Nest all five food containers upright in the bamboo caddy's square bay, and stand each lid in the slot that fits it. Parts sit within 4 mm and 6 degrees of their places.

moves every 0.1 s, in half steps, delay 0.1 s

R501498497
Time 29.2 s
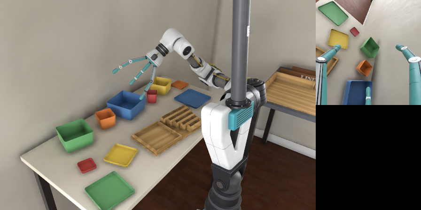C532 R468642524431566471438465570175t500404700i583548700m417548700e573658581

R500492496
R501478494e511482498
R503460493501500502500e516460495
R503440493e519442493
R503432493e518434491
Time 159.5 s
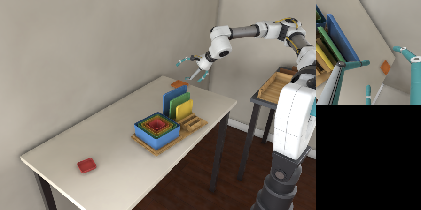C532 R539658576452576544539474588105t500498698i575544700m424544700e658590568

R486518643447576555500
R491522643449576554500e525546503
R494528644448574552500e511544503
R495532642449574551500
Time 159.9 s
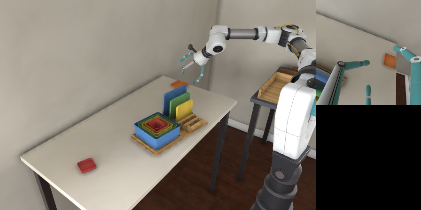C532 R536661599448574542574515565105t500498698i575544700m424544700e662598569

R497538641449572551500
R500544639452570551500
R504550637454568550500
R506560633456566547500
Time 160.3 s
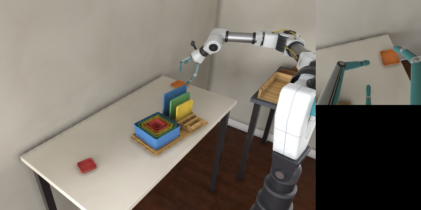C532 R535669625444571542583553518105t500498698i575544700m424544700e661607569

R507570628457564544500
R508580618460560542500
R511586600465554539500
R511586581471546533500
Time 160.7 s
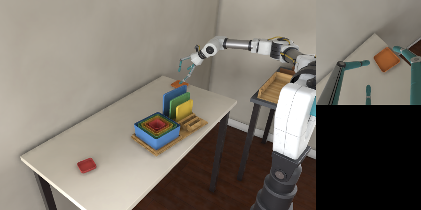C532 R536679643443569544570569482105t500498698i575544700m424544700e657614569

R508578554478536526500
R507566533484526520500
R504550514490516511500
R503532505494510506500
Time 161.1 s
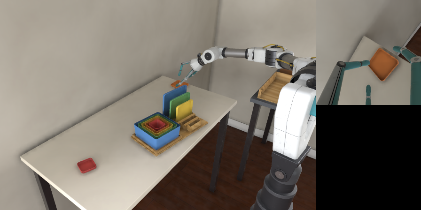C532 R537692653442567546554574460105t500498698i575544700m424544700e651624568

R502518499
hold
hold
hold
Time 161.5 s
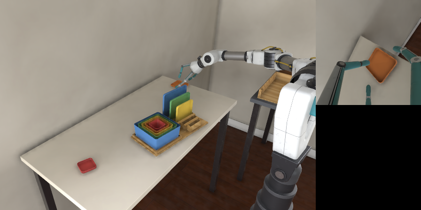C532 R538695654443567547552574457105t500498698i575544700m424544700e650626568

hold
hold
hold
R500494493
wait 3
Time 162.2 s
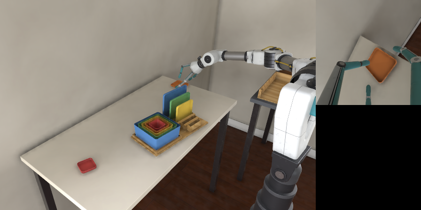C532 R538695653443567547552574457105t500498698i575544700m424544700e650626568

hold
Ri490494501m509495501
hold
Ri490494501m509495501
Ri492495500m507496500
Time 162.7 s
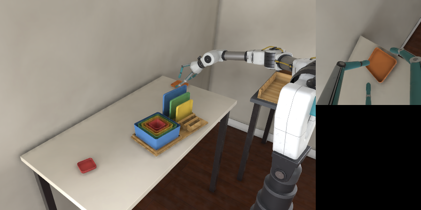C532 R538695653443567547552574457092t500498698i566539700m432539701e650626568

Ri493496499m507496499
Ri493496499m506496499
Rm506497499
hold
hold
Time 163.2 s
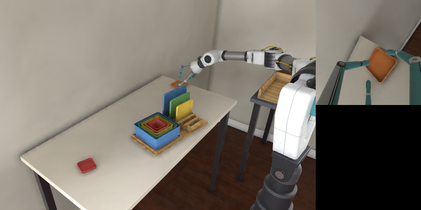C532 R538695653443567547552574457075t500498698i556533700m444533700e650626568

hold
R501502497
R502510499501498502500
R500520500
R503526501
R502524499
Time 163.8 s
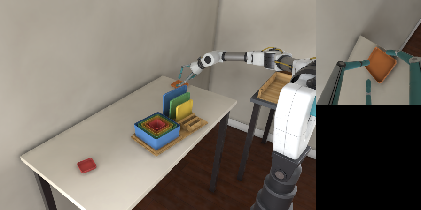C532 R538697654442567546552574458075t500498698i556533700m444533700e650628567

R501522497
R500516496
R500510496
hold
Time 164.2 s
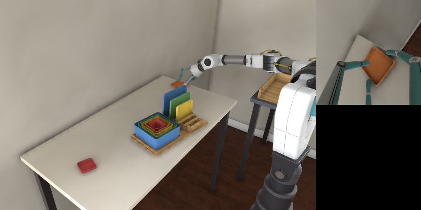C532 R538702654442567546552574458075t500498698i556533700m444533700e649631566

hold
hold
hold
Ri492495500m508495500
hold
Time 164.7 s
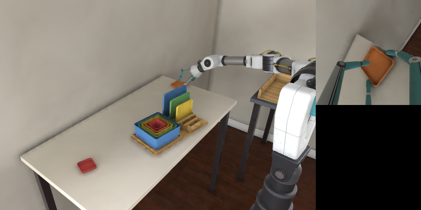C532 R538702654442567546552574458072t500498698i554531700m446532700e649631566

hold
Ri492497500m508496500
Ri489496500m511495500
Ri485496499m514495499
